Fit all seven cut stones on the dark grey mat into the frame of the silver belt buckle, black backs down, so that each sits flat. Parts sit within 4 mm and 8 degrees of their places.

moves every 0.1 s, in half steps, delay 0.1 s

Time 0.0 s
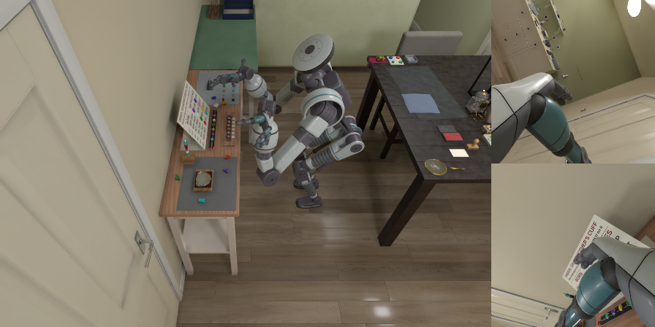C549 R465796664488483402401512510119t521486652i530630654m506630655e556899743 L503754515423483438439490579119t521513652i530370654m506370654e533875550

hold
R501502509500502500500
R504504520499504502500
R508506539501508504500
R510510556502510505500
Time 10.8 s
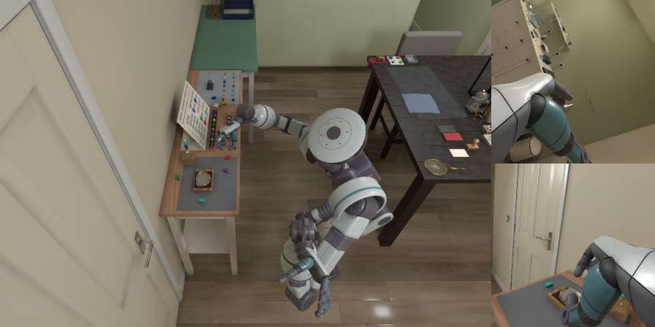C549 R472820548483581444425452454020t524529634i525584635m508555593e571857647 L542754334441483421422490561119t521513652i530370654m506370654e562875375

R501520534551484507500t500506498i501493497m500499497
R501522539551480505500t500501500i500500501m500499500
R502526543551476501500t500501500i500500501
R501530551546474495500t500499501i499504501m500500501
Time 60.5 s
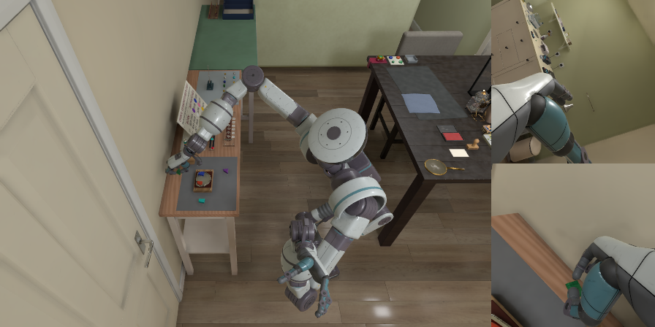C549 R409844530492599513401494485009t524537634i527577636m509556578e510747608 L542754334441483421422490561119t521513652i530370654m506370654e562875375

R553472487484554503500
R557480484485554505500
R559490482490554503500e495486479
R558498480496554499500e479504474
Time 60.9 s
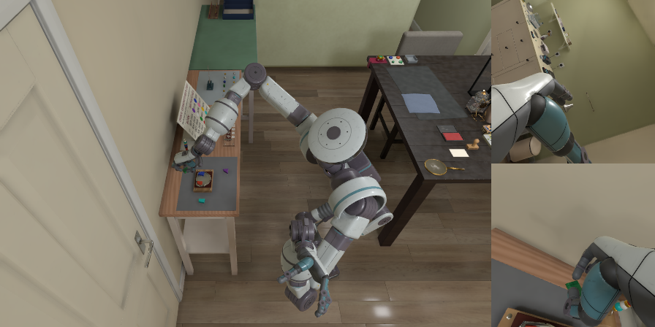C549 R420839527493600504403492524009t524537634i527577636m509556578e511743606 L542754334441483421422490561119t521513652i530370654m506370654e562875375

R556504479505554491500e464518462
R554508479512552483500e452530449
R554512479515546480500e452528443
R552514478515540482500e460516439
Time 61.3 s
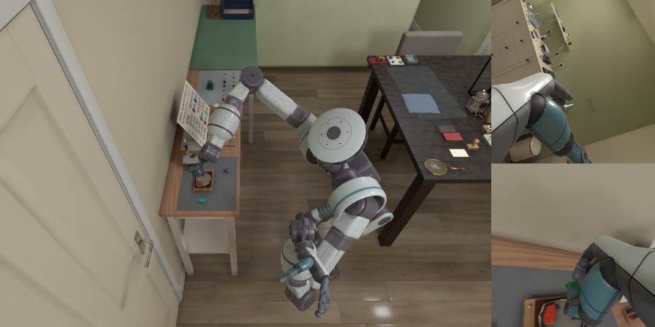C549 R432840524501600508419496558009t524537633i527577636m509556578e503748598 L542754334441483421422490561119t521513652i530370654m506370654e562874375

R552520480512532489500
R548524483508524494500
R536526489503514497500
R519522494
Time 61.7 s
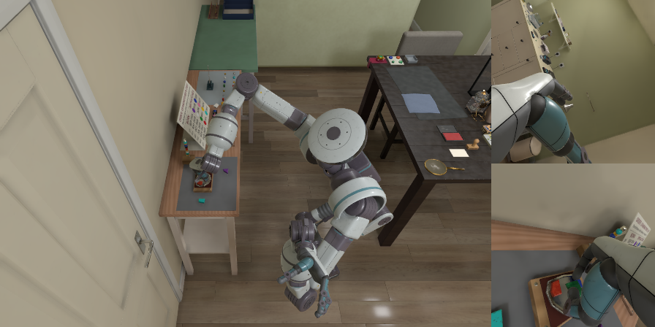C549 R442844520509599514432496573009t524537634i527577636m509556578e499748590 L542754334441483421422490561119t521513652i530370654m506370654e562874375

R509516499
R503508499501500498500
hold
hold
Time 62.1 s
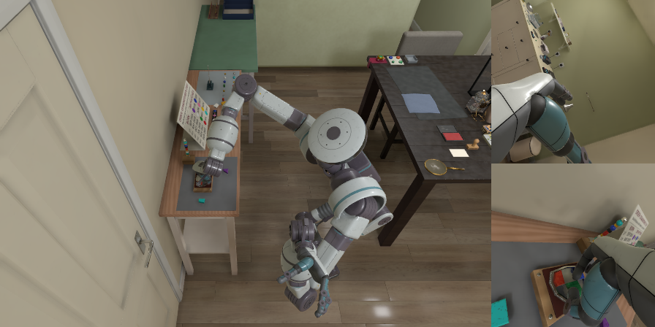C549 R444846520511598514433497574009t524537633i527577636m509556578e498749589 L542754334441483421422490561119t521513652i530370654m506370654e562875375

hold
R502504501
R502506501
R501508503500498500500
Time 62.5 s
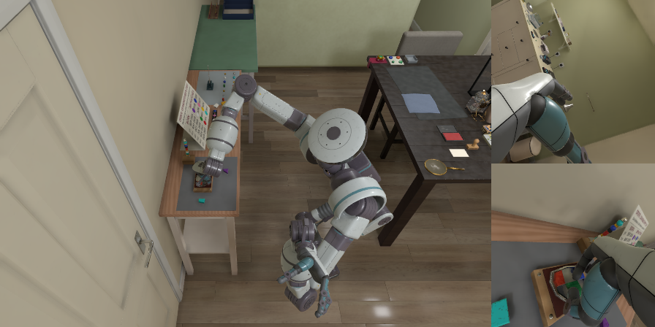C549 R444847520511598514433497574009t524537633i527577636m509556578e498749589 L542754334441483421422490561119t521513652i530370654m506370654e562875375

R501508503
R502510501
R500510500
R498508499
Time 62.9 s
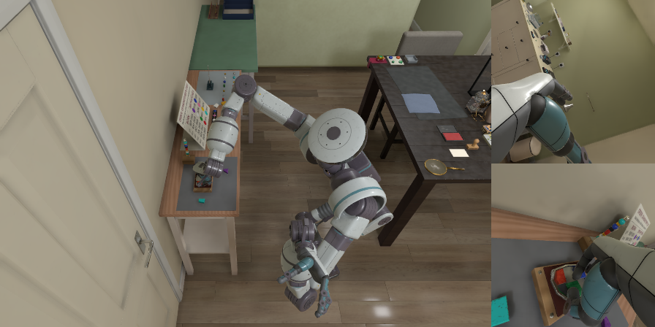C549 R445849520511598514432497574009t524537634i527577636m509556578e498750589 L542754334441483421422490561119t521513652i530370654m506370654e562875375

R496506501
R497506501499500502500
R498508499
R499506496
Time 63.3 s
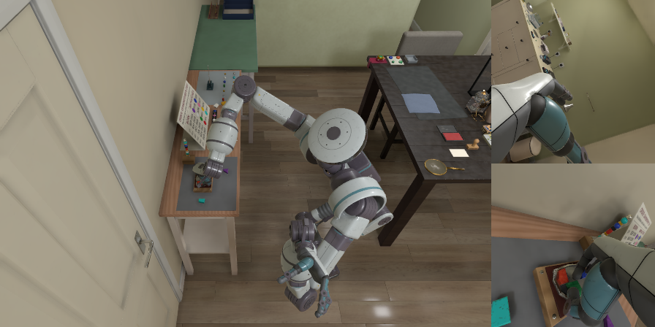C549 R444850520510599514433496574009t524537634i527577636m509556578e497751589 L542754334441483421422490561119t521513652i530370654m506370654e562875375

R499502491
R498500487e493510495
R498502487e490520499
Re493516502
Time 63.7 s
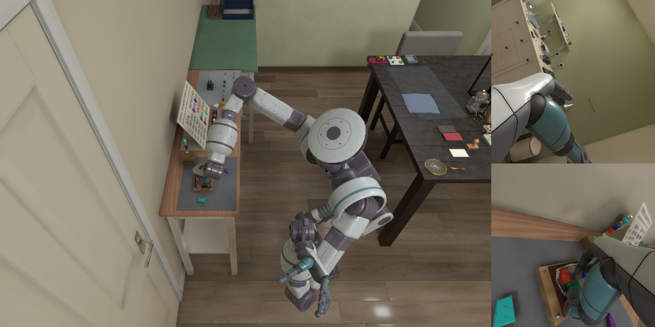C549 R444851518510599514432496574009t524537633i527577636m509556578e496753588 L542754334441483421422490561119t521513652i530370654m506370654e562874375

hold
hold
hold
hold
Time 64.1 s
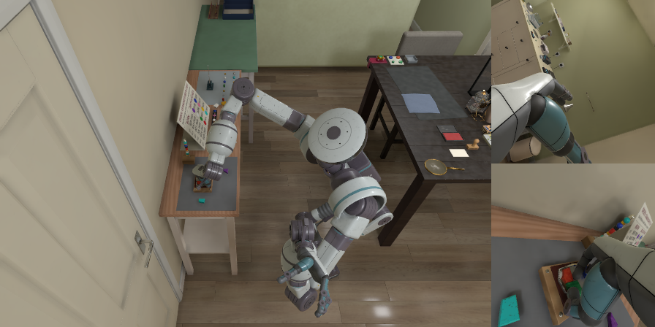C549 R443851518510599514432496574009t524537633i527577636m509556578e496753588 L542754334441483421422490561119t521513652i530370654m506370654e563875375

Rt501505498i500495497
Rt500501500i500499500
Rt500499500i500501500
hold
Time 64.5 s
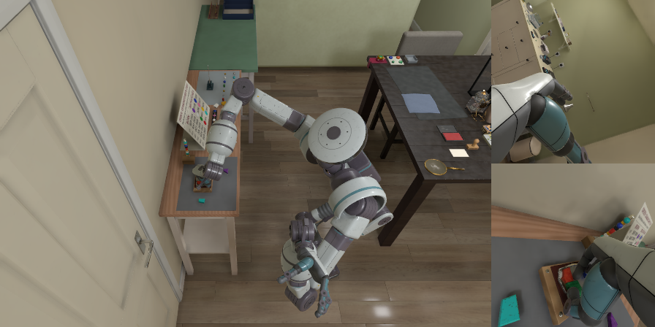C549 R443851518510599514432496574009t524537633i527577636m509556578e496753588 L542754334441483421422490561119t521513652i530370654m506370654e563875375

Rt500498500i500501500
Rt500498500i500503500m500499502
Rt500499500m500498508
Ri500502499m500498509
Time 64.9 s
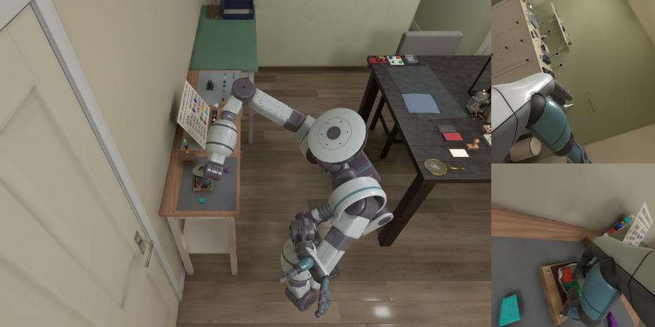C549 R444851517510599514432496574012t524536633i527580636m509555581e496753588 L542754334441483421422490561119t521513652i530370654m506370654e563875375

R500498500t500501500i499500499m500499509
R500496500m500500507
R502488501
R503478503
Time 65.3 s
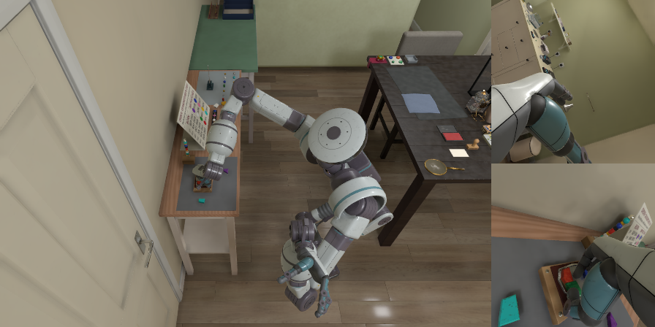C549 R444850518510599514432496574010t524536633i526580635m509554592e496753589 L542754334441483421422490561119t521513652i530370654m506370654e563875375

R510470508500494500500m500500501
R521466518498486499500
R532466528496476501500t500496500i500503500
R539468535490466505500i500504500
